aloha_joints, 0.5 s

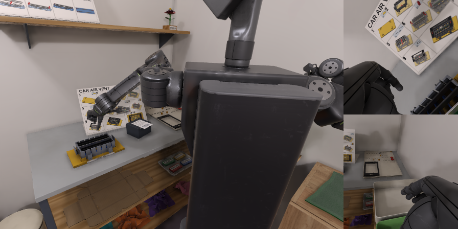R joints -40 68 66 140 106 -72 35, 325 -269 359, -11 51 -85, 98 18 -2, 81, tips 13 -10 103, 18 89 104, 3 90 105, -11 90 102, -24 88 86. L joints 99 4 123 118 -22 -52 -119, 346 578 154, -2 26 -97, -71 -68 -17, 27, tips 12 -12 104, 13 -67 105, 5 -36 62, -8 -33 55, -18 -33 50. Torso joints 784. Base. Camera -426 125 578, 91 7 -40, 9 -99 4
[1.729, 0.077, 2.146, 2.059, -0.382, -0.900, -2.079, 0.34, 0.012, -0.012, 0.104, 0.013, -0.067, 0.105, 0.005, -0.036, 0.062, -0.008, -0.033, 0.055, -0.018, -0.033, 0.050, -0.702, 1.182, 1.151, 2.451, 1.851, -1.263, 0.617, 1.00, 0.013, -0.010, 0.103, 0.018, 0.089, 0.104, 0.003, 0.090, 0.105, -0.011, 0.090, 0.102, -0.024, 0.088, 0.086, 0.784, 0.000, 0.000, 0.000]

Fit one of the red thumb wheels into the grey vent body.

[1.656, 0.001, 2.135, 2.118, -0.213, -0.966, -2.143, 0.31, 0.012, -0.013, 0.104, 0.013, -0.065, 0.105, 0.005, -0.036, 0.063, -0.008, -0.034, 0.055, -0.018, -0.032, 0.050, -0.701, 1.181, 1.151, 2.451, 1.852, -1.263, 0.616, 1.00, 0.013, -0.010, 0.103, 0.018, 0.089, 0.104, 0.003, 0.089, 0.105, -0.011, 0.090, 0.102, -0.024, 0.088, 0.086, 0.784, 0.000, 0.000, 0.000]
